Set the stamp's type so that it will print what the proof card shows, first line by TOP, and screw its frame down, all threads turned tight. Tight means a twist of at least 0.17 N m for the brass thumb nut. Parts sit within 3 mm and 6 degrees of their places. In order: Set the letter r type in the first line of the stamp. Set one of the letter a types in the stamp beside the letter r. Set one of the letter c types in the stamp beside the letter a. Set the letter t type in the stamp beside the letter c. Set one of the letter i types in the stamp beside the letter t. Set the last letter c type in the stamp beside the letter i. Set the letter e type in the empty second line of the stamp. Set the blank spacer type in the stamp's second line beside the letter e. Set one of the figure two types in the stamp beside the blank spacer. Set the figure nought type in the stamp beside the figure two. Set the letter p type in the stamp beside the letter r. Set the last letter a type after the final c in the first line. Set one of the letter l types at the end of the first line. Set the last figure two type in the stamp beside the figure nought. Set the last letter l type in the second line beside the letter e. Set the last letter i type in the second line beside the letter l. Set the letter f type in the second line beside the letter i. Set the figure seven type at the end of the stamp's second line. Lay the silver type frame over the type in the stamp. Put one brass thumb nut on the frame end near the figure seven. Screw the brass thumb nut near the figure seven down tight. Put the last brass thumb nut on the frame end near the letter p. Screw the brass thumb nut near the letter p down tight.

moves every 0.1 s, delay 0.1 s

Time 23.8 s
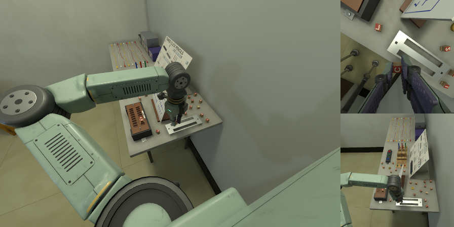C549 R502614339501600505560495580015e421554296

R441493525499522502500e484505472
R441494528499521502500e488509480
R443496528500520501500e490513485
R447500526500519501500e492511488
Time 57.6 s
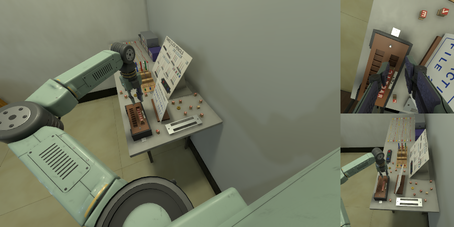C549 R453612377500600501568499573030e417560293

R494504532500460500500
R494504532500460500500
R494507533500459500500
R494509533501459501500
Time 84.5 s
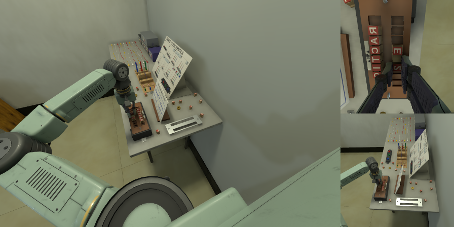C549 R448622360499600500408500462015e409571279

hold
R500501500500500500510
R500501500500500500509
hold
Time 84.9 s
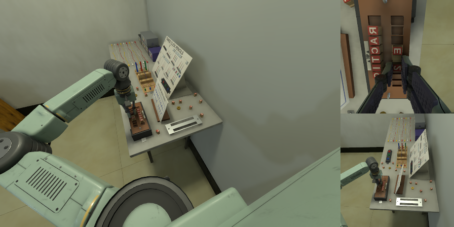C549 R448622360499600501407499462017e409571279

hold
R501494500
R502484501
R510476505500499500506
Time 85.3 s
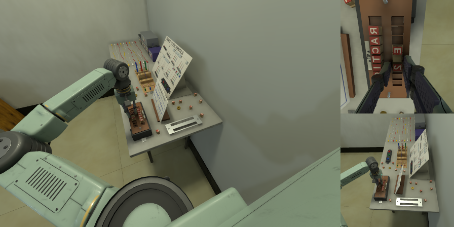C549 R448620360499600501407500462024e409571279

R523472511500498500500
R536469517500497500500
R544466519500495500500e523464531
R548464521500494499500e527463532
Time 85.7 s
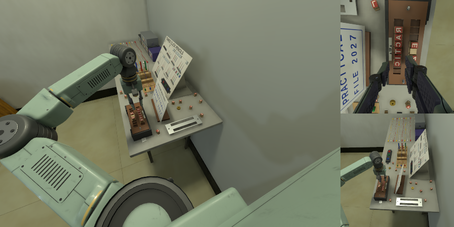C549 R459608365499600501409500459030e413565287

R548467520500494499500e529472532
R543475518501495499500
R537482515501495499500
R534488514501495499500
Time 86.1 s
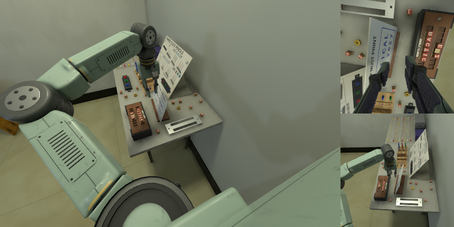C549 R478595373500600501413501451030e425552300

R540493516501495499500
R543498517501496498500
R537503515501497498500
R536509515501497499500
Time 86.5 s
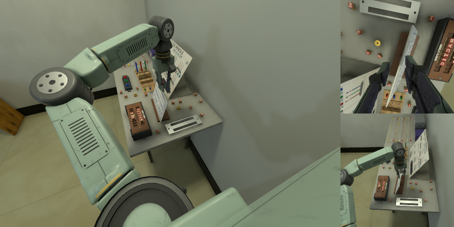C549 R495593380502600502416503446030e435549310

R541517517501497499500
R544522517501498499500
R538523514501499499500
R533523512502498499500
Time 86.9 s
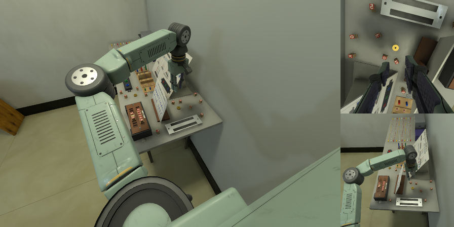C549 R512600387503600502418504443030e447552320

R535525512
R541530514501497499500
R546533515501496499500
R548536516501495499500
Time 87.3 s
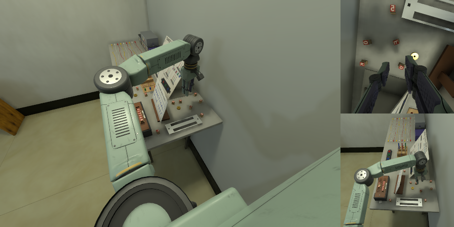C549 R528612392504600504420505440030e458557328

R549536516501494499500
R543531514501494499500
R531522510501496499500
R519514507501497499500
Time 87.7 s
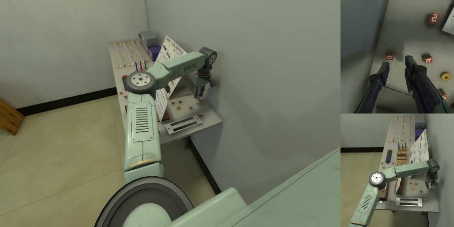C549 R547626398504600504425506434030e476565335

R508506503
hold
hold
hold
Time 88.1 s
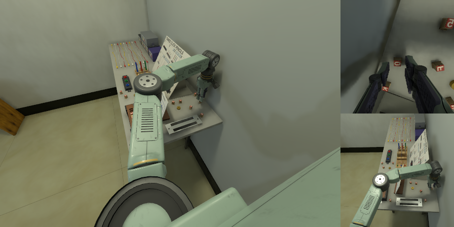C549 R551628400505600505427507432030e481567336

R500507501500501499500
R500514501
R499517502
R499514501500501500500
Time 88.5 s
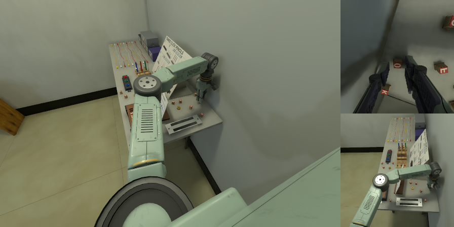C549 R551632400506600505426507433030e480569336

R500508501
R500503500
hold
R500499500500500500470
hold
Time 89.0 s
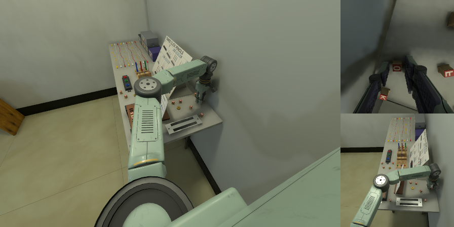C549 R550635400506600505426507433030e480571336

hold
hold
hold
hold
